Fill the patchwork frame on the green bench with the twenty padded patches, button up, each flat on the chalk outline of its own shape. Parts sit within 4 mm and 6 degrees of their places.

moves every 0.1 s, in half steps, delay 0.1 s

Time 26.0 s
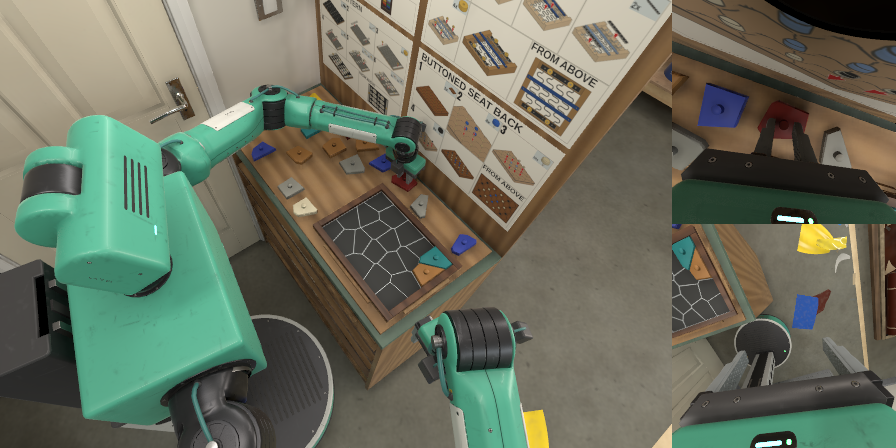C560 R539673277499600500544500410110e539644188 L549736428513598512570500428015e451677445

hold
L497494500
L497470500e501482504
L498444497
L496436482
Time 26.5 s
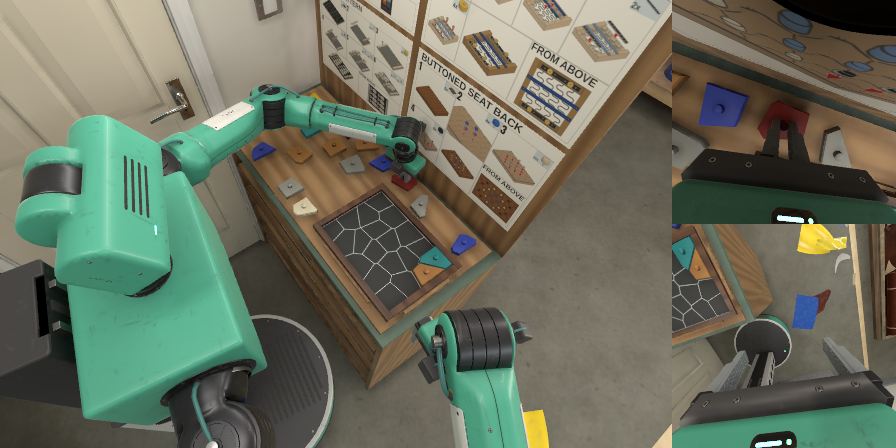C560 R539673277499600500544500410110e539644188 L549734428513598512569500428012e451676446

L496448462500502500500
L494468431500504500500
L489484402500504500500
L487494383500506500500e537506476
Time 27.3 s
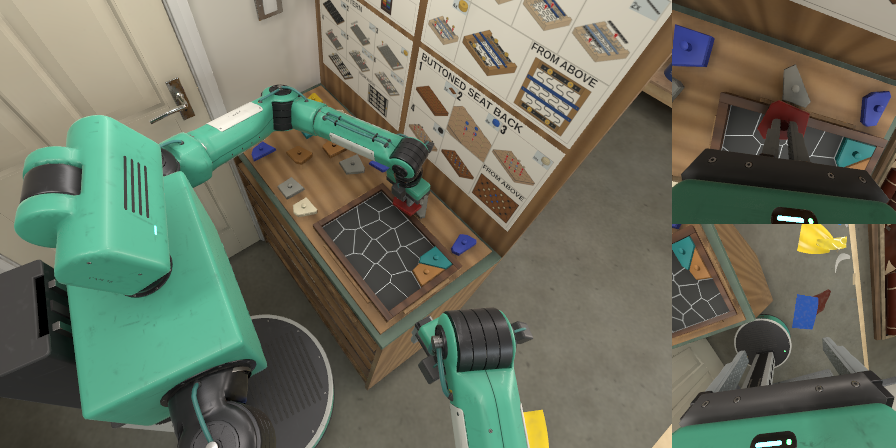C560 R539673277499600500544500410110e539644188 L546723394514598512566500424012e461675440

L488498377498506501500e555512450
L486498379500506500500e555508447
L486500379499506498500e556508441
L486504381499506498500
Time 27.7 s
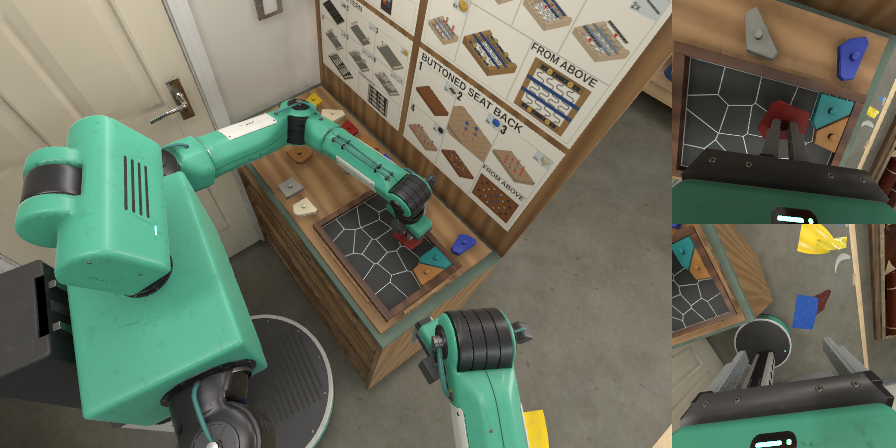C560 R539673277499600500544500410110e539644188 L543723368514598512563500422012e472677430

L489506392500506500500
L490510419
L492512448
L494508477
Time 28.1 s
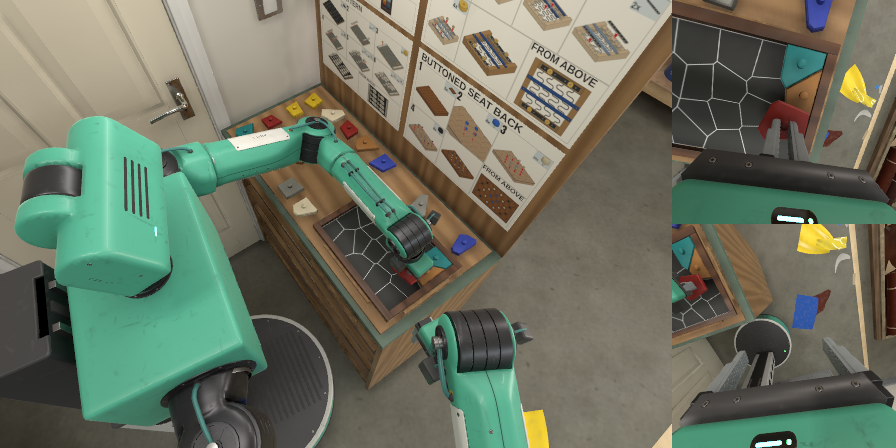C560 R539673277499600500544500410110e539644188 L541724346514598512560501420012e482680417

hold
hold
hold
hold
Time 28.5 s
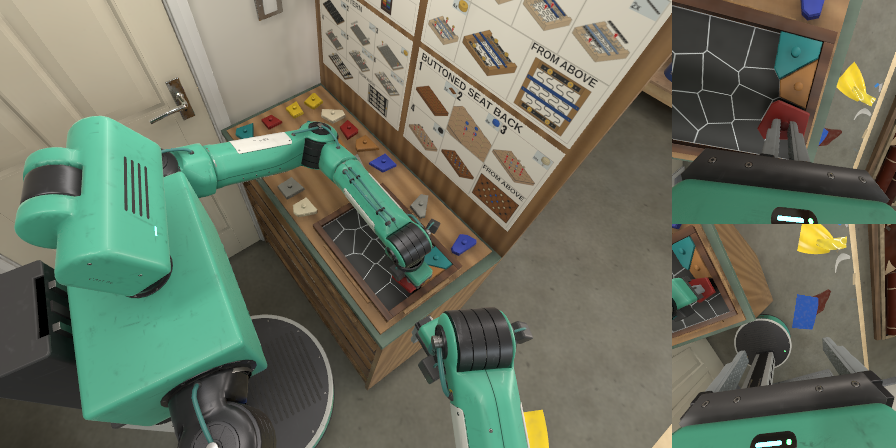C560 R539673277499600500544500410110e539644188 L541726343514598511560500420012e483681415

hold
L497498502
hold
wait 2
L498510501500502500500
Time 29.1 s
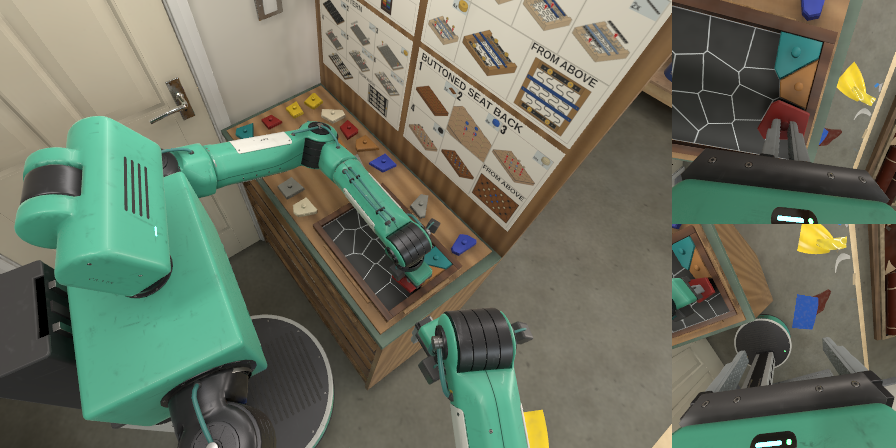C560 R539673277499600500544500410110e539644188 L541726343514598511560500420012e483681415

L497522502
L498530504
L498530501
L497524500
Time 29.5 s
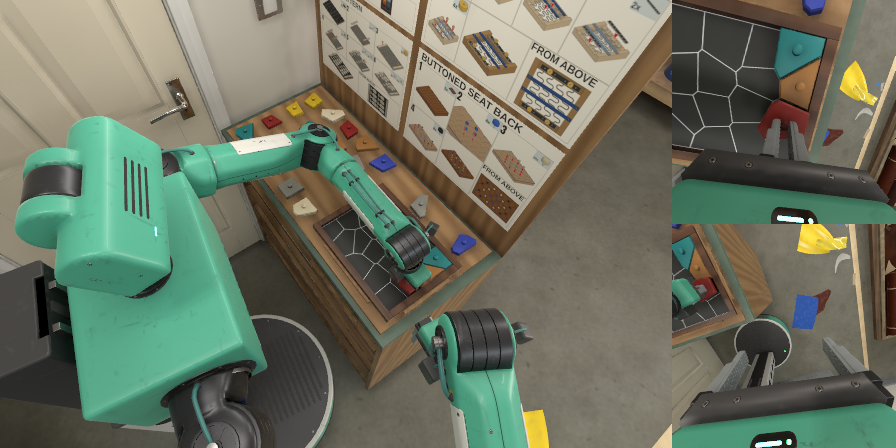C560 R539673277499600500544500410110e539644188 L541730343514598511559500419012e482683415

L497514500499500498515
L498506501
L497502500500500500500
L497498500
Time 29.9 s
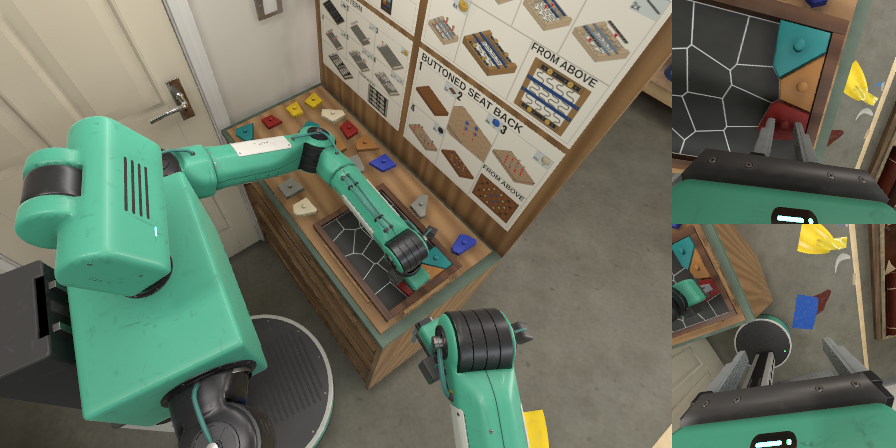C560 R539673277499600500544500410110e539644188 L541734343515598511559500419027e481686415

L497494500
L498472501
L495452504e508474507
L485450514
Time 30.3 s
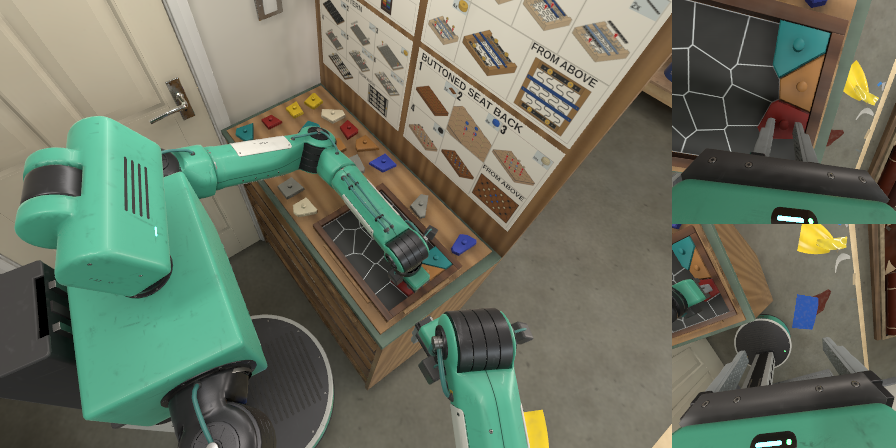C560 R539673277499600500544500410110e539644188 L541732343514598511559500419027e482685415

L470462526498500501500
L447476552497500502500
L424488572497500505500
L413496583497500505500e420498583
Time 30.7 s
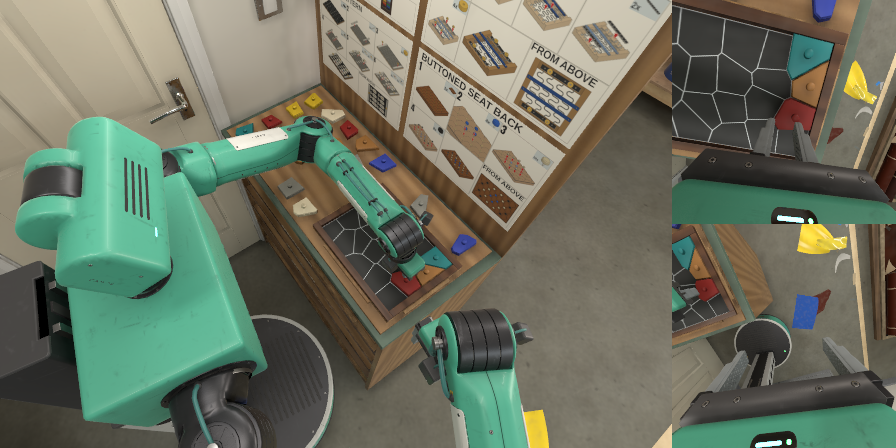C560 R539673277499600500544500410110e539644188 L535724349514599510559500419027e478681422

L408498587497500505500e410494583
L407500588e400494580
L407502588497500505500e393494574
L408500590497500505500e386486569
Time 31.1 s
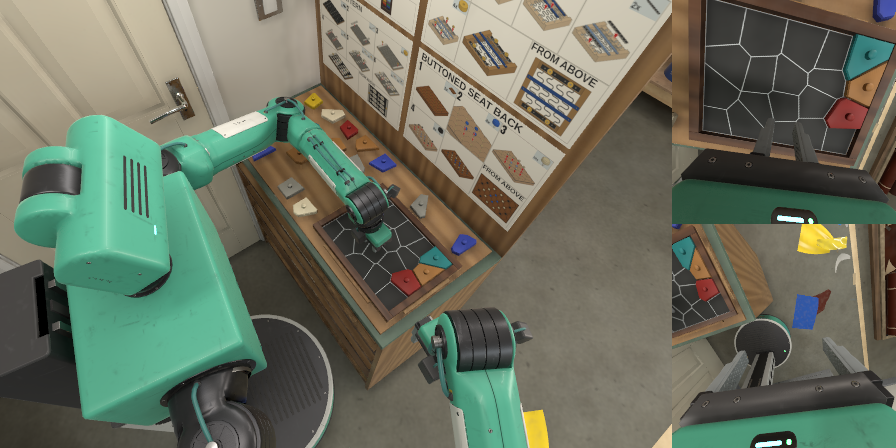C560 R539673277499600500544500410110e539644188 L517723367511599507559499419027e459681439

L408500590498498507500e380480564
L407500588498500507500e373474556
L407500588497500505500
L407498588497500505500
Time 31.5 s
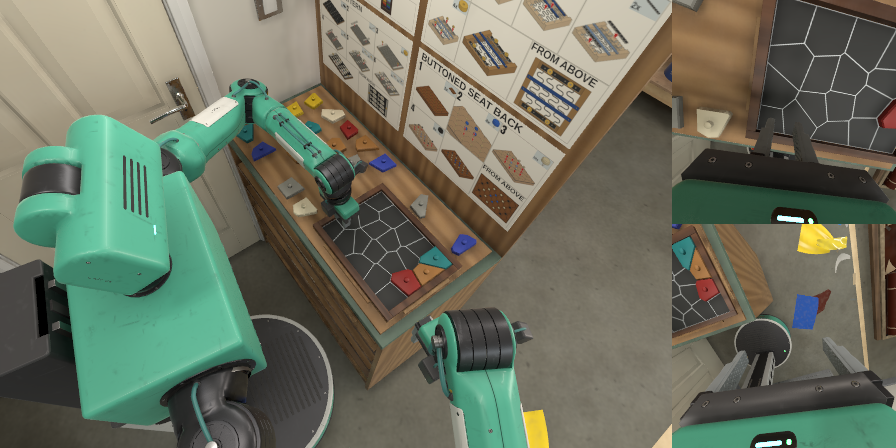C560 R539673277499600500544500410110e539644188 L497724386507600505559500420027e433676453

L408498587497500505500
L408500587497500505500
L410504586497500505500
L413512583499500506500
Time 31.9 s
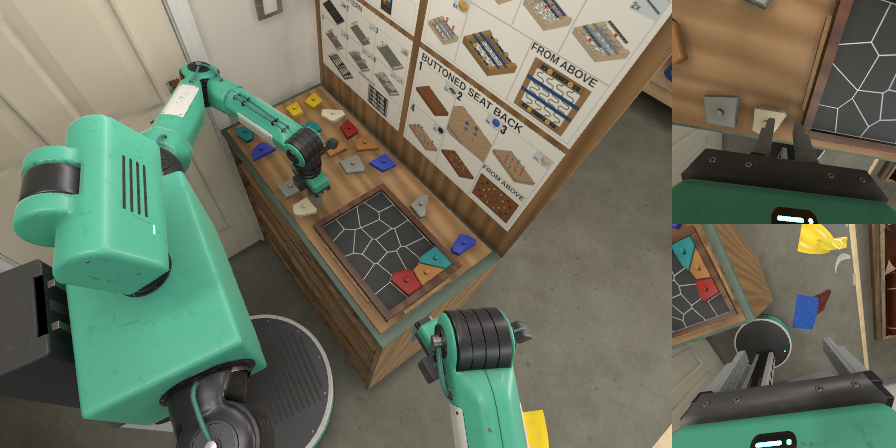C560 R539673277499600500544500410110e539644188 L478724405504600502559499420027e401668459

L418524577499498506500
L437534559498498504500
L460538539
L481526518
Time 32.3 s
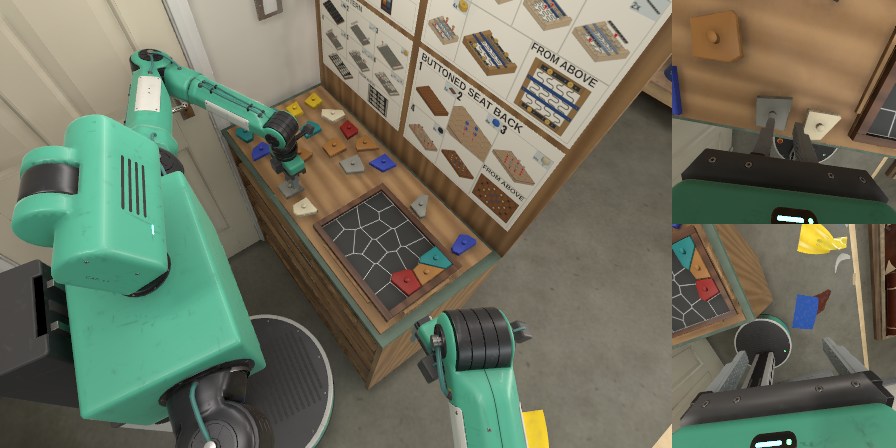C560 R539673277499600500544500410110e539644188 L461729420501600500560499420027e377657457

hold
hold
hold
hold
hold
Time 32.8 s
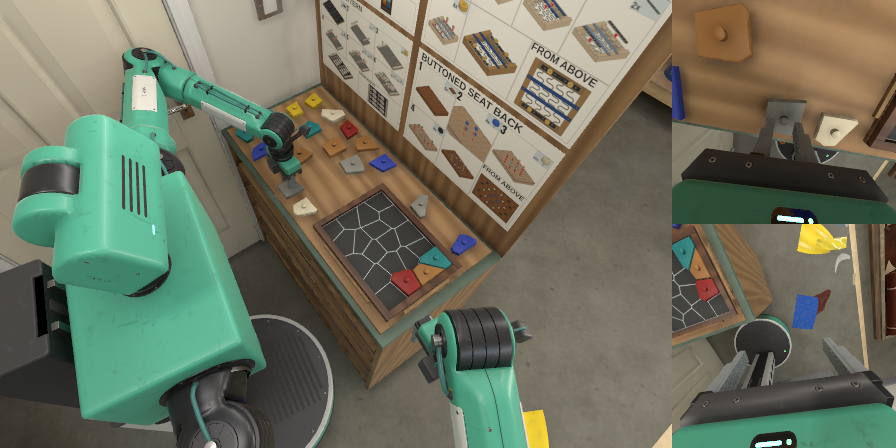C560 R539673277499600500544500410110e539644188 L459732423500600500560500420027e374656456

hold
L500498497
hold
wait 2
L497510500
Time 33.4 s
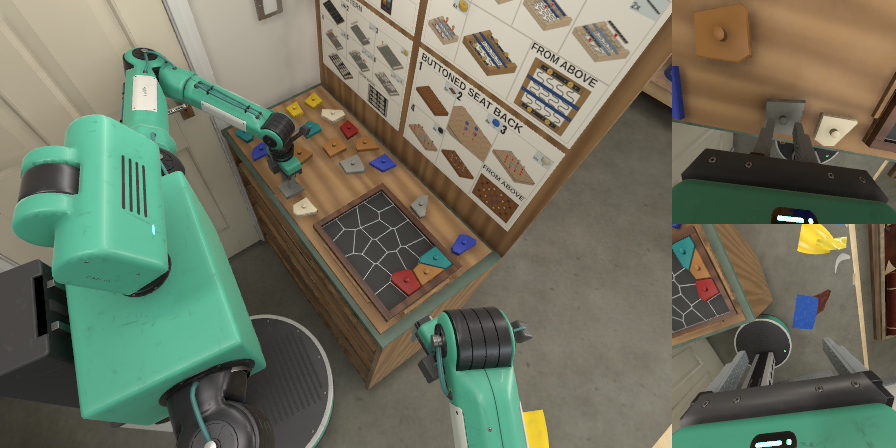C560 R539673277499600500544500410110e539644188 L459732423500600500560500420027e374657456

L497520500
L497522500
L497516500500500500473
L499508498
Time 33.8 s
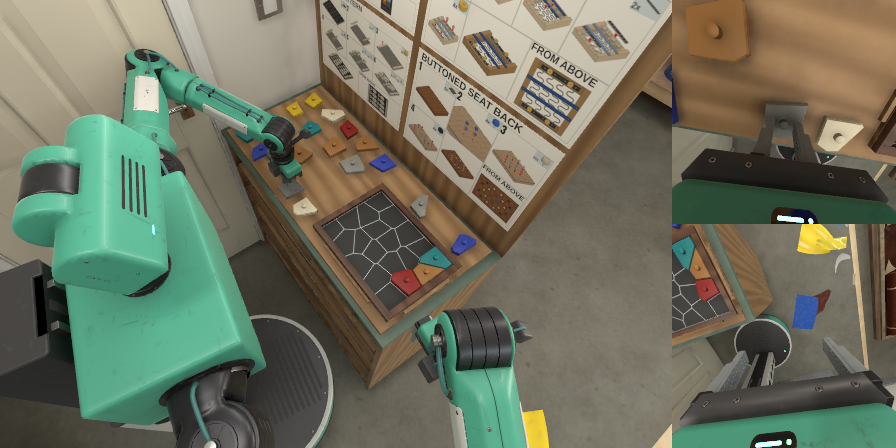C560 R539673277499600500544500410110e539644188 L459736423500600500560500420027e375657456

hold
hold
L499494498
L499470498
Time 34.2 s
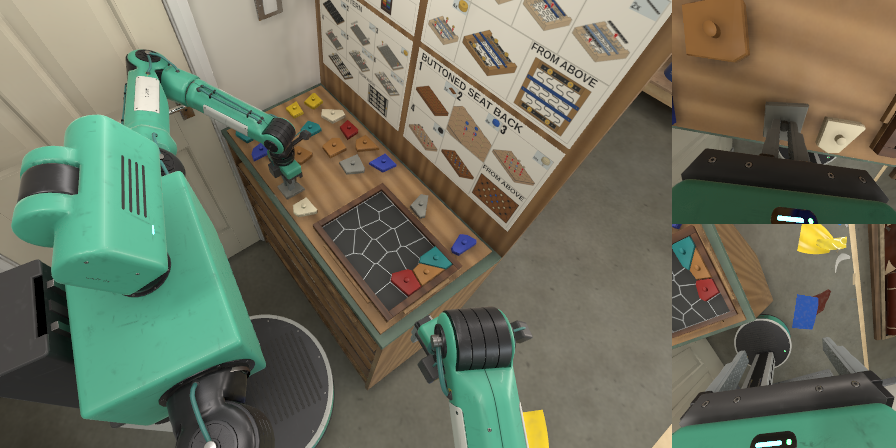C560 R539673277499600500544500410110e539644188 L459736423500600500560500420012e375658456

L500444497
L508438484
L521446468
L544466443e572530517
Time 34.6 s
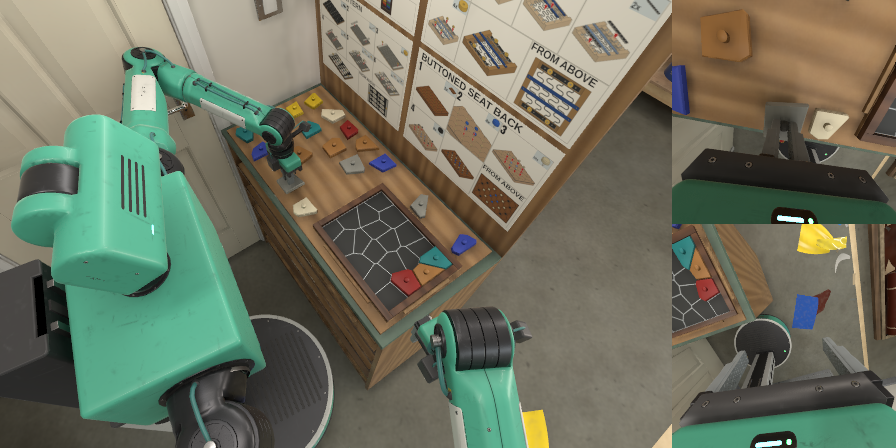C560 R539673277499600500544500410110e539644188 L460726421500600500560500420012e375656456

L562484421e612546519
L574494407e638554514
L576498402e648556501
L576498400
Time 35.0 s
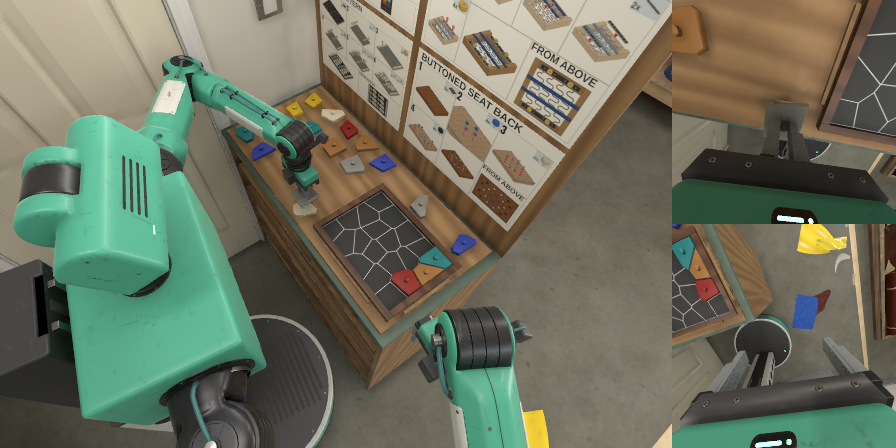C560 R539673277499600500544500410110e539644188 L474723404500600500560500420012e396665460

L575498398
L576498400
L576500402
L576500402
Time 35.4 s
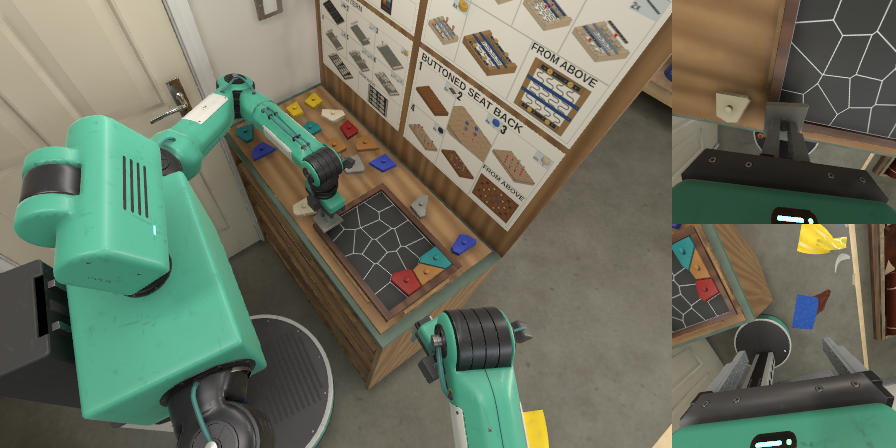C560 R539673277499600500544500410110e539644188 L491723383500600500560500420012e428676455

L576498400
L575498401e620514429
L576498402
L576498402
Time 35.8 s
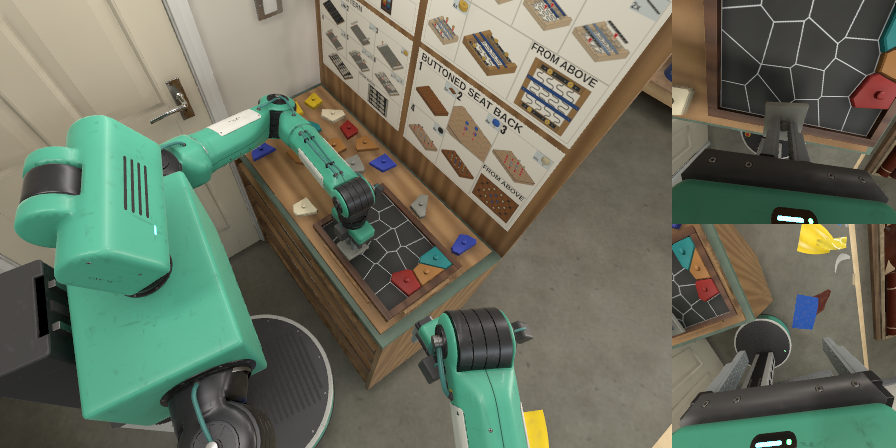C560 R539673277499600500544500410110e539644188 L508723362500600501560501420012e455681441

L576500402
L573504408
L568508414
L549512436
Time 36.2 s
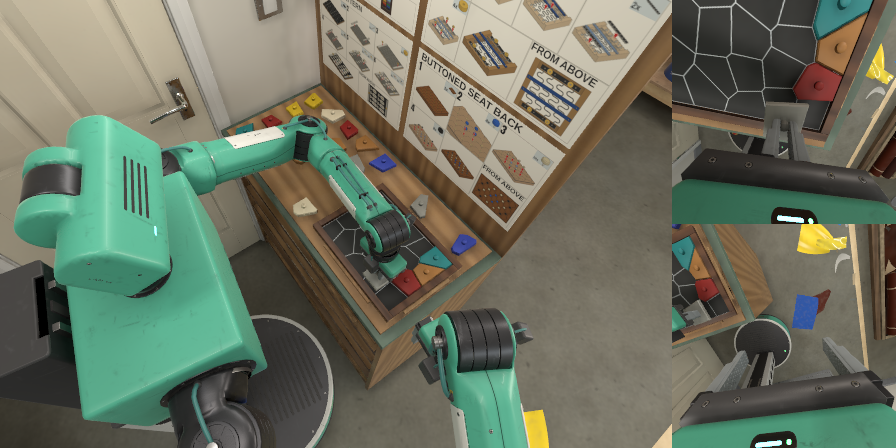C560 R539673277499600500544500410110e539644188 L524724341500600501560501420012e476683423

L530514461e528500461
L513510485
hold
hold
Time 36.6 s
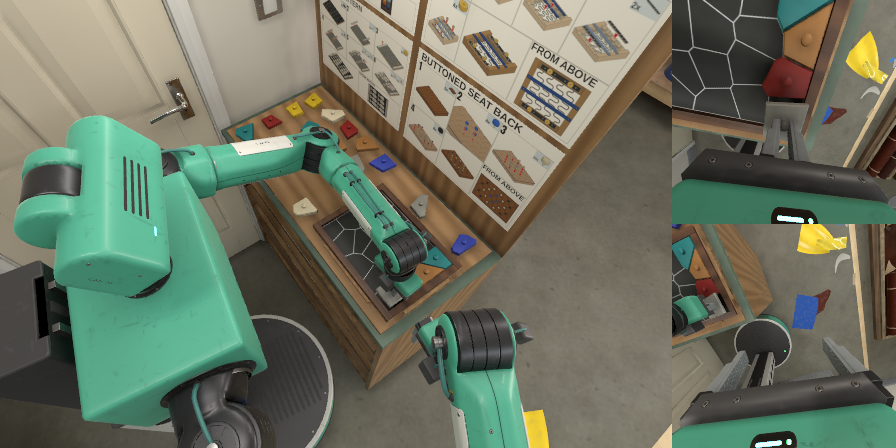C560 R539673277499600500544500410110e539644188 L530726333500600501560501420012e483683413

hold
hold
hold
hold
L495500504
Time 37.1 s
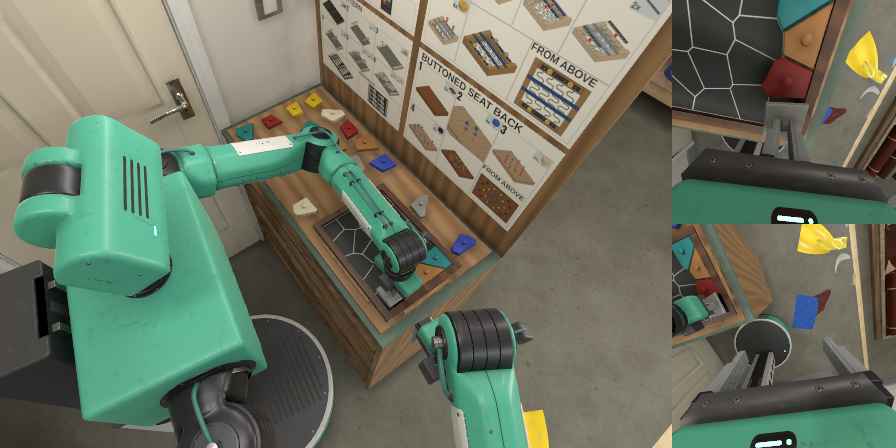C560 R539673277499600500544500410110e539644188 L530726333500600501560500420012e483683413

hold
hold
hold
L498508501
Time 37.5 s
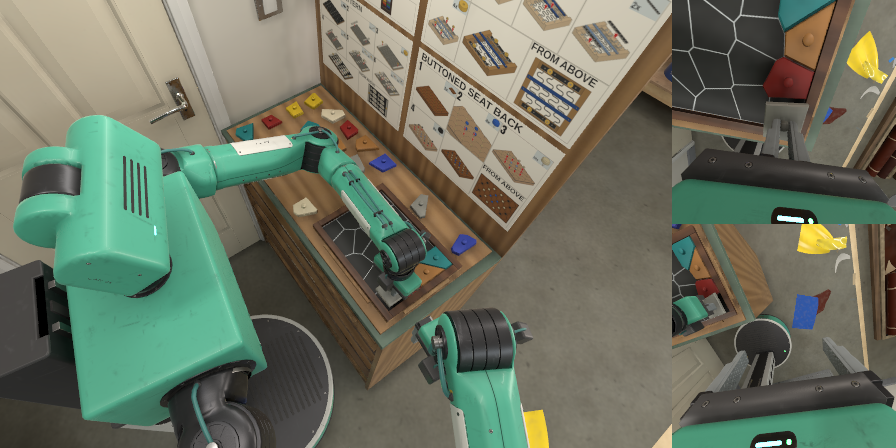C560 R539673277499600500544500410110e539644188 L530726334500600501560500420012e483684413

L498520501
L498530501
L498530501
L497522500
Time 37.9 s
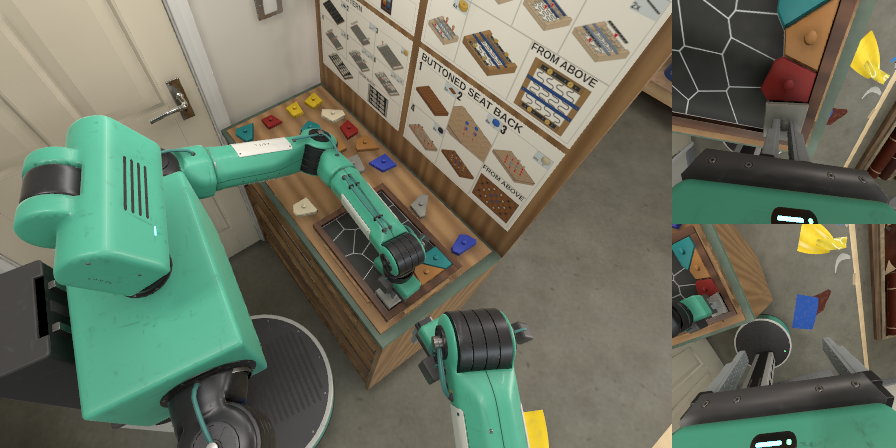C560 R539673277499600500544500410110e539644188 L530731334500600501560500420012e482686413

L496514498500500500515
hold
hold
L498498501
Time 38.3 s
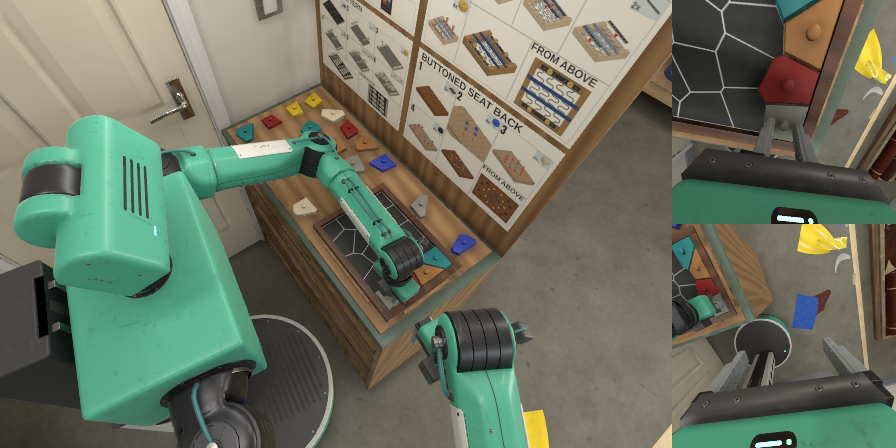C560 R539673277499600500544500410110e539644188 L530734333500600501560501420027e482687412

L498494501
L498474501
L497452502
L491450517
L481460538500502500500
